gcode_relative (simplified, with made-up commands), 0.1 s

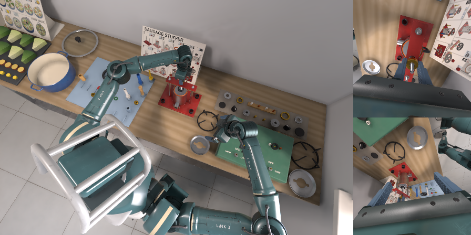R 441 -185 325, 10 41 -91, -100 2 -10, 110. L 594 114 250, 0 0 -100, 96 27 0, 28. Base. Camera 136 -178 1081, 29 20 -93, 61 -80 2

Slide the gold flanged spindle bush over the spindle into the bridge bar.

T2 G91 G1 X0.0 Y0.3 Z-2.3 A0.0 B0.0 C0.0 S0.0
